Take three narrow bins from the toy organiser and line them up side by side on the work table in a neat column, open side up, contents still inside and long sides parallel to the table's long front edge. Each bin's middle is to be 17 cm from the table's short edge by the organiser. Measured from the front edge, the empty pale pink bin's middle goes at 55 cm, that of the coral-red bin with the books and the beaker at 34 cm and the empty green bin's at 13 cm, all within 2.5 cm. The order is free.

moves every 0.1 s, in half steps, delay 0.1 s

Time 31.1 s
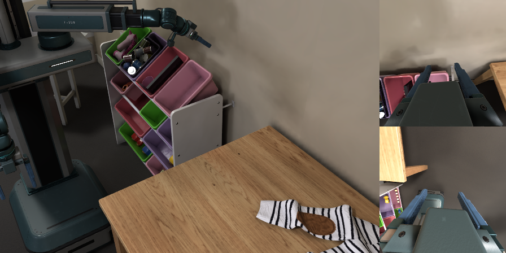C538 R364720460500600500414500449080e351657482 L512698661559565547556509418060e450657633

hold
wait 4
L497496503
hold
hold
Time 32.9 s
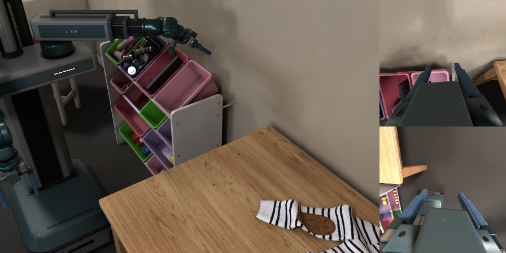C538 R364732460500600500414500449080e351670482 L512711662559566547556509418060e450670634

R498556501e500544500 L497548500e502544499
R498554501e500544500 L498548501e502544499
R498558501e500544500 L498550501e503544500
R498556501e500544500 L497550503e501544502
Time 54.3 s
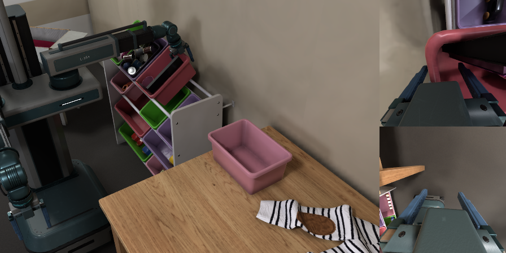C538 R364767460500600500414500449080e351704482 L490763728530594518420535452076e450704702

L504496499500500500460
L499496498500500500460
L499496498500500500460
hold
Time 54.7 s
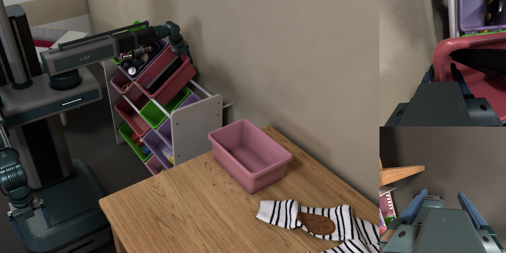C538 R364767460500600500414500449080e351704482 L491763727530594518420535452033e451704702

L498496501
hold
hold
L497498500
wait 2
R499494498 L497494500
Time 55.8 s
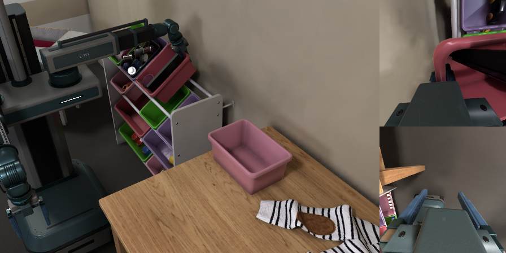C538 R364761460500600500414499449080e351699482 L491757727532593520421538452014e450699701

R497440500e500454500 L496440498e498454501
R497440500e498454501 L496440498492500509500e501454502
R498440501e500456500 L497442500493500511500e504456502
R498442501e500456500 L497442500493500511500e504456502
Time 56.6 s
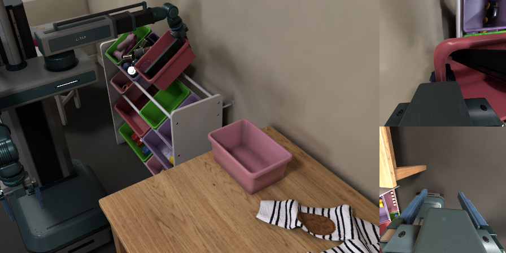C538 R364743460500600500414499449080e351680482 L491739727531593519420536452014e451680702

hold
L493498495495500507500
L490498490495498509500
L485498484494496512500
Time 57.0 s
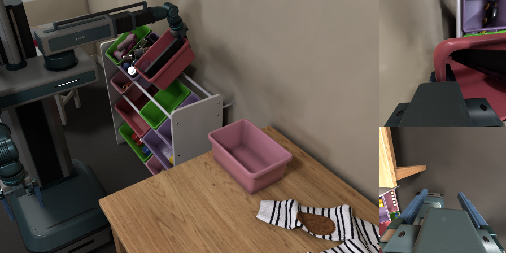C538 R364743460500600500414499449080e351681482 L491740727530593519420535452014e451681701

L481500477494496512500
L475500469493496513500
L473502460493494516500
L471502449491492518500
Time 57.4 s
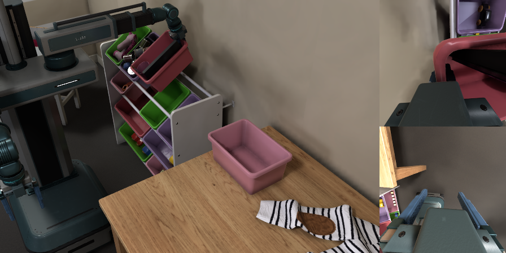C538 R364743460500600500414499449080e351681482 L487741721524595519420530448014e450681696

L471502439491490518500
L467502431488488517500
L467500424488486517500
L469500417489484514500
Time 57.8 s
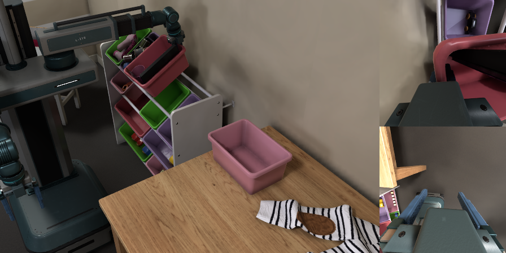C538 R364743460500600500414499449080e351681482 L481742706513598516423520440014e450681685

L471498413489482514500
L472498415489480514500
L475498415489480512500
L478496415488478510500
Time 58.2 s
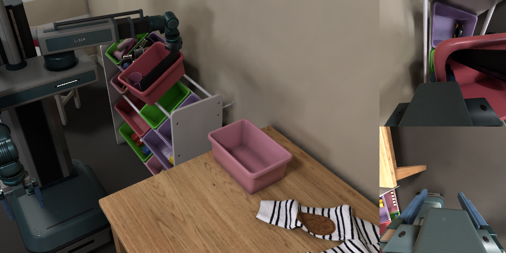C538 R364743460500600500414499449080e351681482 L476743688504599513432513428014e449681672

L482496414488478507500
L485496414488478507500
L486496416488478507500
L487496418489476506500
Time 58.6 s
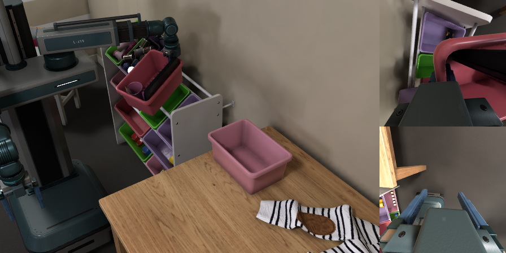C538 R364743460500600500414499449080e351681482 L473743670499600509445508417014e449681659

L489494416489476506500
L491494415490476503500
L492494417490476503500
L492494417490474503500
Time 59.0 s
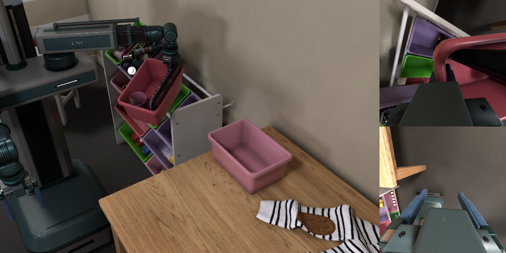C538 R364743460500600500414499449080e351681482 L472743653497600507461505408014e449681646

L496494416490474503500
L498494414490474500500
L499494416490474500500
L499494416490472500500
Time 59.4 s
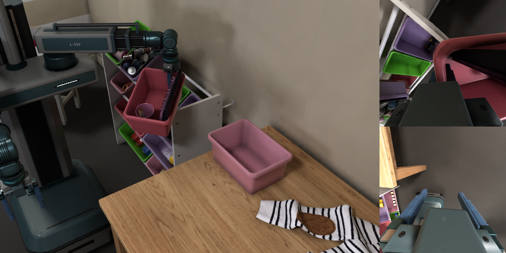C538 R364744460500600500414499449080e351681482 L472743635495600505481504402014e449681634

L501494415492472499500
L499494413492472499500
L501494412492472499500
L505494411492472499500
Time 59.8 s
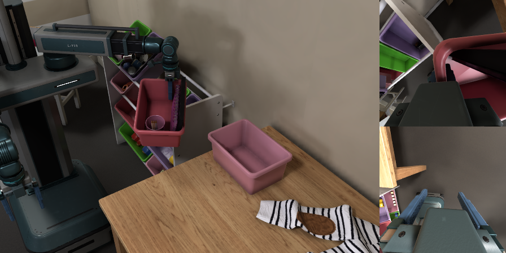C538 R364744460500600500414499449080e351681482 L472743617495600503502503400014e451681620

L507494410493472498500
L505494408493472498500
L507494407492472496500
L512494403492474496500
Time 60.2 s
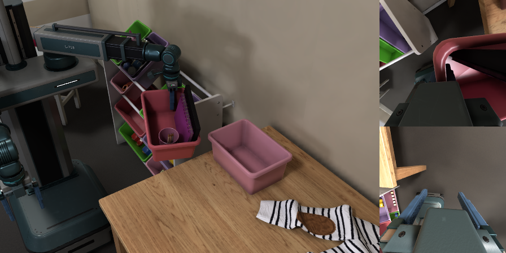C538 R364744460500600500414499449080e351681482 L474744597495600502524503403014e453681604

L514494399495474497500
L515494395495474497500
L518494395493476495500
L522494397493480495500
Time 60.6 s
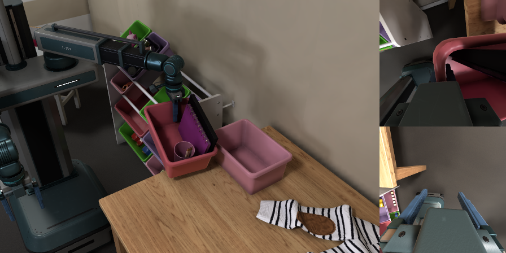C538 R364744460500600500414499449080e351681482 L478744575496600502542504410014e458681585

L523494401493484495500
L525494413492488493500
L525492429491492492500
L522492444488496492500
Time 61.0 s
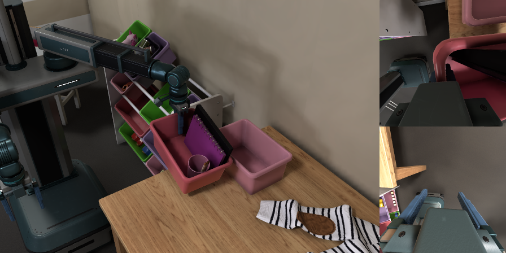C538 R364744460500600500414499449080e351681482 L484744557497600501551503414014e464681569

L520492455485498491500
L516490466484500490500
L514490473483500488500
L512490477483500488500
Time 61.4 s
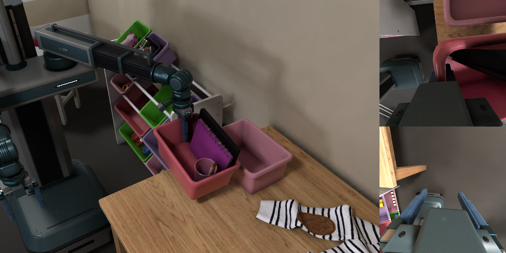C538 R364744460500600500414500449080e351681482 L488744548502600493552493415014e465681566

L514488479484500490500
L512488480486500489500
L511488481487500487500
L507488484488500489500
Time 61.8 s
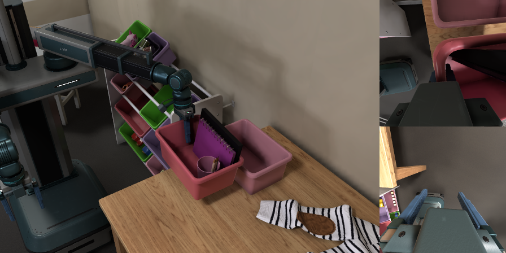C538 R364744460500600500414500449080e351681482 L491743544507599486551484416014e464681567

L506488488490500490500
L504490492491500492500
L502490496492500493500
hold
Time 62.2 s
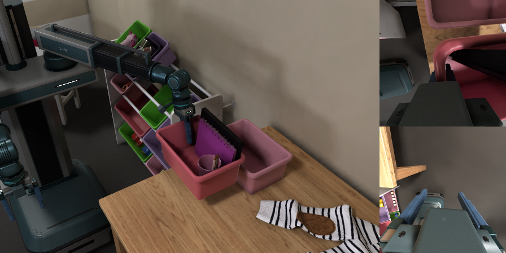C538 R364744460500600500414500449080e351681482 L492742542510598482551480416014e464681567

L500492500495500494500
hold
L499492498
hold
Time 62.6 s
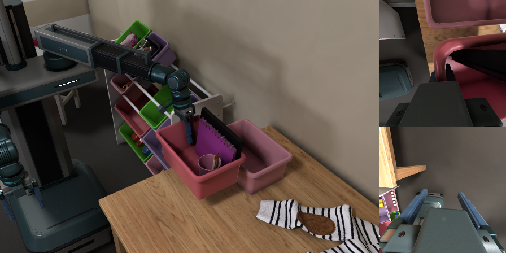C538 R364744460500600500414500449080e351681482 L492742542511598483550479416014e463681567

hold
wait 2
R498500501 L498496501
R498512501e502516499 L498506501493500495500e498516501
R498528501e502532499 L498522501e498532501
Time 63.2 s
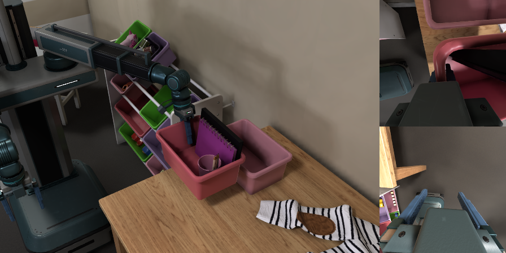C538 R364745460500600500414500449080e351682482 L492743542512598482550479416014e463682567

R497542500e500542497 L498538501e502542499
R497552500e500546497 L500548500e505546493
R498556501e500546500 L499550498e505546493
R498554501e500544500 L499548498e502544496
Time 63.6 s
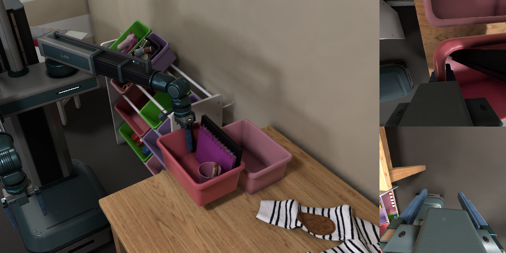C538 R364754460500600500414500449080e351691482 L492753542511598483551480416014e463691566

R498556501e500544500 L498550501e502544499
R498552501e500544500 L498548501e500544500
R498552501e500544500 L498546501e500544500
R498550501e500544500 L500544500e500544500
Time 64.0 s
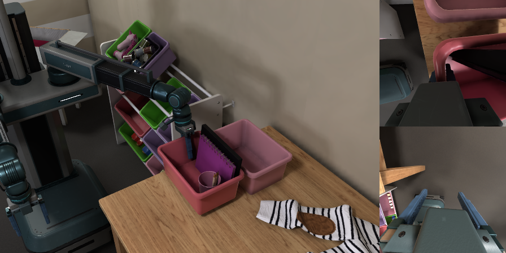C538 R364764460500600500414500449080e351701482 L492763542511598483551480416014e463701566

R497540503e500544500 L500534500e498544504
R498524501e500526500 L500518500e500526500
R498504501
hold
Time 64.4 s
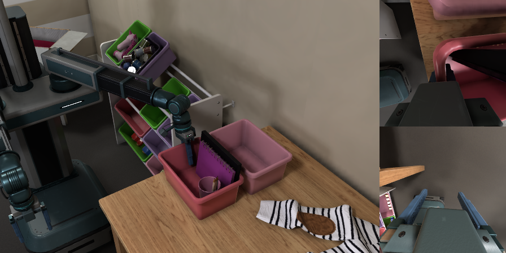C538 R364770460500600500414500449080e351707482 L492769542512597481550478417014e463707567

hold
hold
L498498501501500502529
hold
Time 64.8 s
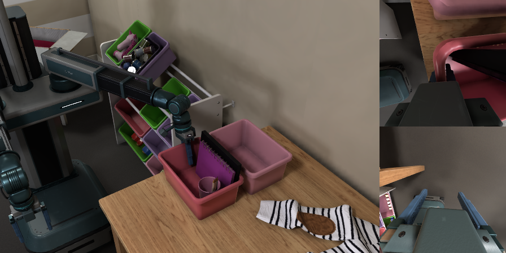C538 R364770460500600500414500449080e351707482 L492769542511598483551479416014e463707567

hold
hold
hold
hold
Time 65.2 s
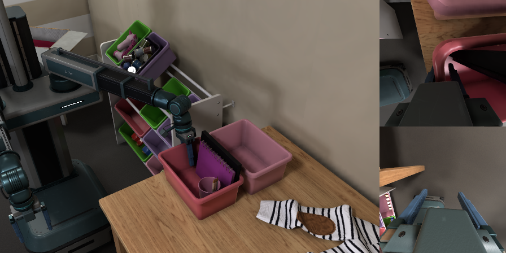C538 R364770460500600500414500449080e351707482 L492769542511598482551479416043e464707567

hold
hold
L492496499
L469496497
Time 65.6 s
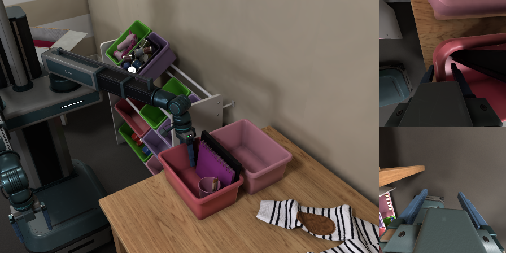C538 R364770460500600500414500449080e351707482 L491769542511598482550479416043e463707567

L451496493
L463496496
hold
L498496501
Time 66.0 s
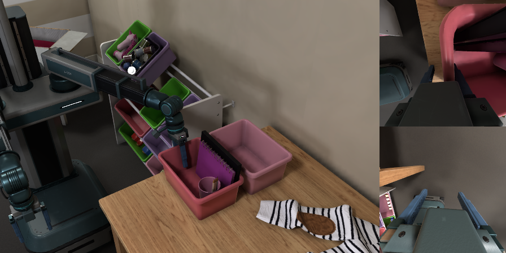C538 R364770460500600500414500449080e351707482 L485769541512598482550479416043e457707566

hold
hold
R498488501e500490500 L498488501e499490498
R498474501e500476500 L498472501e499476498
R498458501e500462500 L498456501e500462500
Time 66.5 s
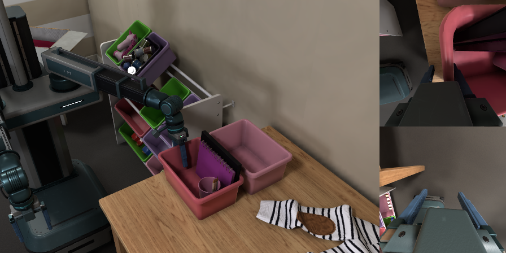C538 R364768460500600500414500449080e351705482 L485767541511598482550479416043e457705566

R498446501e500456500 L498446501e498456501
R498436501e500454500 L500436500e497454505
R498438501e500454500 L500438500e495454504
R498438501e500456500 L498438501e497456503
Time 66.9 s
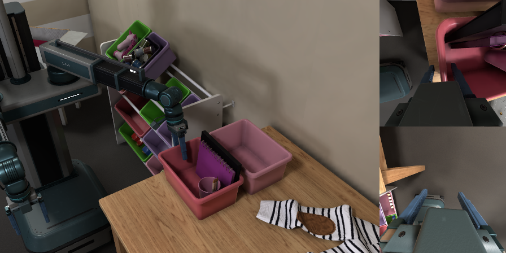C538 R364758460500600500414500449080e351695482 L485757541512597481550478417043e456695567

R498438501e500456500 L498440501e498456501
R498438501e500456500 L498440501e498456501
R498440501e500456500 L498440501e500456500
R498442501e500456500 L498442501e499456498
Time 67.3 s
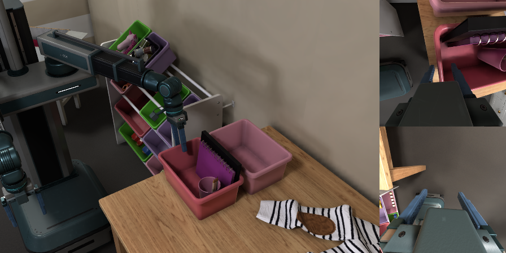C538 R364748460500600500414500449080e351685482 L485747541512597481550478417043e456685567

R498450501e502456499 L498450501e502456496
R500464500e502466499 L498464501e503466495
hold
hold
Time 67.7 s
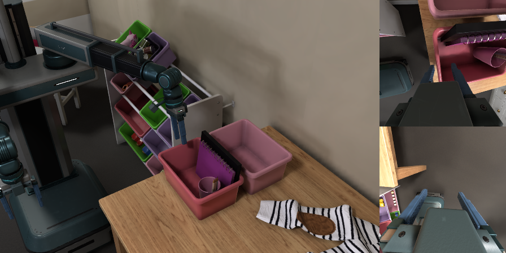C538 R364741460500600500414500449080e351678482 L485740541511598482550479416043e457678566

hold
hold
L500496513500500497487
L503494526501500494500
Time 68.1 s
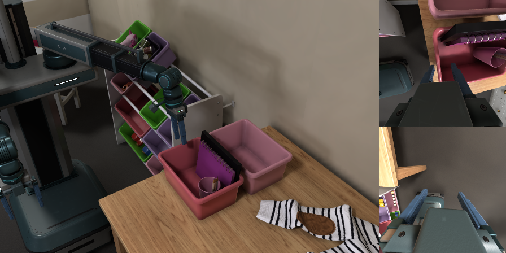C538 R364742460500600500414500449080e351679482 L485740542512598482550479416043e456679567

L506492549498500491500
L511490571497500487500
L514488591499500483500
L516486603501500479500
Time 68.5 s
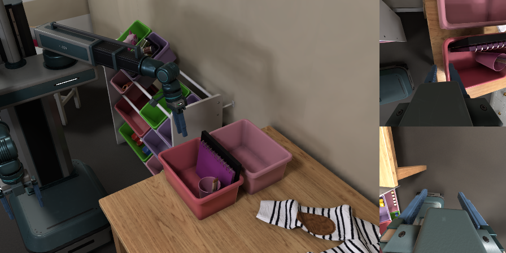C538 R364741460500600500414500449080e351679482 L487739555521596481548473417030e452679580

L518484609502500477500
L518482611502500477500
L518482611502500477500
L516480613505498478500
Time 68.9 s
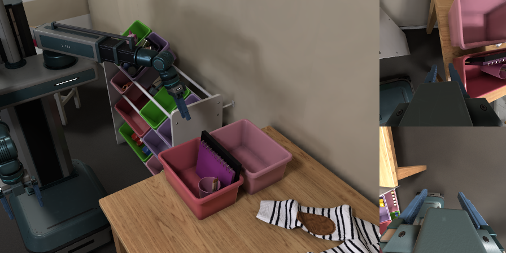C538 R364741460500600500414500449080e351679482 L491736579536592482543467416030e445679600

L515480611505496478500
L515478611506496479500
L514478612508496478500
L511476612509496480500
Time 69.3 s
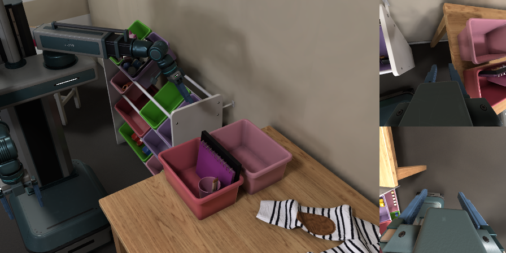C538 R364741460500600500414500449080e351679482 L495732602550586487540464415030e439679617

L508478612511496481500
L506480613512494483500
L502482614513494487500
L496488613514494491500
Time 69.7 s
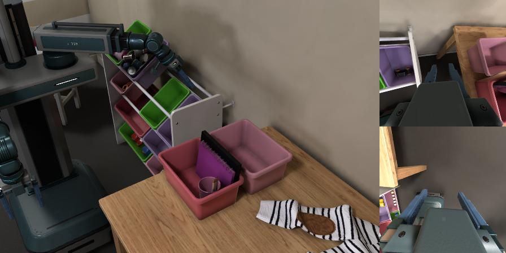C538 R364741460500600500414500449080e351679482 L496729626560580496538466414030e433679632

L491496616516494497500
L485502615517492505500
L481510613516492510500
L474516611517494517500
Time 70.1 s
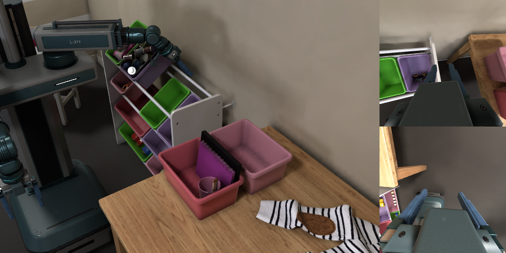C538 R364741460500600500414500449080e351679482 L493730650558581507543477413030e432679644

L468522610514494524500
L463524610513492528500
L457526606510492531500
L452524603508492535500
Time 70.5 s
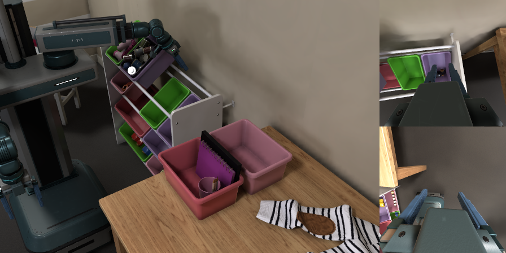C538 R364741460500600500414500449080e351679482 L486735673541590517550494413030e435679658

L448522601505492537500
R497498500 L446518598502492537500
L443514595497492538500
L441510589495490538500
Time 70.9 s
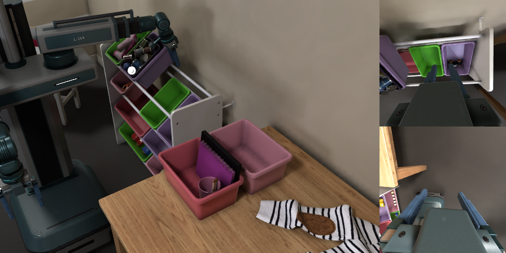C538 R364741460500600500414500449080e351679482 L474740694514597519554508416030e442679673

L443504585493490536500
R498498501 L443500582490492536500
L445494578488492536500
L447490574486492534500
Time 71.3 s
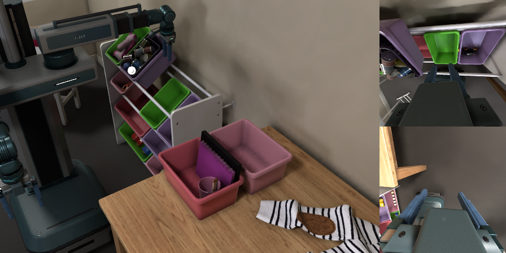C538 R364741460500600500414500449080e351679482 L462740712487599511556517419030e448679692

L455488562485494530500
L463486550486494524500
L475488536491496518500
L484490521493498511500
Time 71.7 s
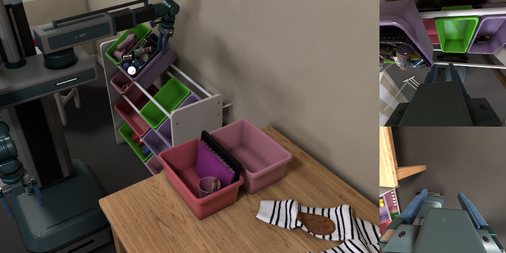C538 R364741460500600500414500449080e351679482 L454738723470595501556519419030e453679708

L492494509
hold
L497496500
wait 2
R497502500 L497500500
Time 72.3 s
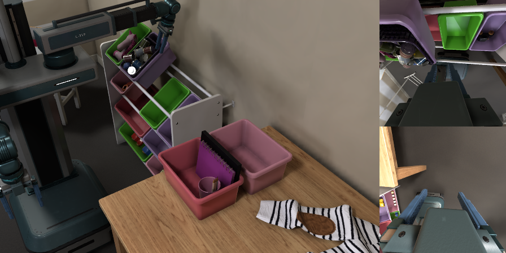C538 R364741460500600500414500449080e351679482 L454738724468595499556518419030e453679710

R497508500e500510500 L497508500e502510499
R498518501e500520500 L497516500e502520499
R500526500e500528500 L500526500e503528500
R500534500e500536500 L500534500e503536500
